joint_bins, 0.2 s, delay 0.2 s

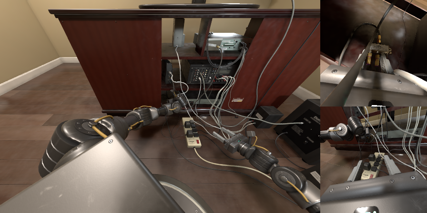R joints 57 21 -78 83 -14 5 -123, 614 73 96, 32 92 -24, 94 -33 0, 60. L joints 46 29 -46 61 24 -81 66, 701 515 25, 34 71 -61, 91 -42 1, 38. Torso joints 31. Head 45 41. Camera 110 59 616, 53 53 -66, 70 -71 0

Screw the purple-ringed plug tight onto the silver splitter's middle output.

128 128 128 128 128 128 128 138 125 129 131 132 129 130 129 89 128 128 128
